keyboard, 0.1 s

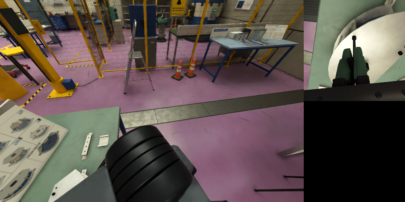R -265 513 -130, -1 100 0, -73 -1 -68, 4. Base. Camera 674, 0 71 71, 100 0 0

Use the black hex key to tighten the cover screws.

> x4
